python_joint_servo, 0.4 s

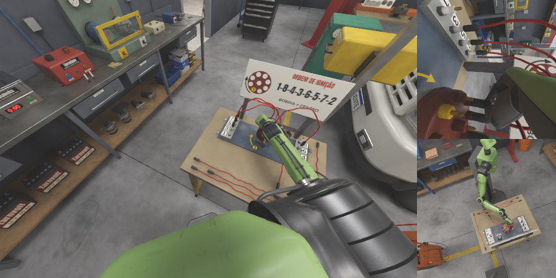R joints 1 38 85 -36 -17, 524 -515 161, 23 -73 -64, 96 30 1, 0, tips 11 51 118, 14 72 126, 7 45 63, -10 43 56. Torso joints 876. Base. Head -18 56. Camera 115 -18 800, 53 -18 -83, -31 -95 0
arm.servo_j([0.011, 0.671, 1.481, -0.624, -0.295])
arm.gripper.move(0.000)
arm.move_thumb(0.011, 0.051, 0.118)
arm.move_index(0.014, 0.072, 0.126)
arm.move_middle(0.007, 0.045, 0.063)
arm.move_ring(-0.010, 0.043, 0.056)
torso.move(0.876)
base.move(0.000, 0.000, 0.000)
head.move(-0.315, 0.977)

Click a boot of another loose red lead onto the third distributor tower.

arm.servo_j([0.033, 0.653, 1.495, -0.686, -0.325])
arm.move_thumb(0.010, 0.046, 0.118)
arm.move_index(0.014, 0.078, 0.126)
base.move(0.000, 0.000, -0.001)
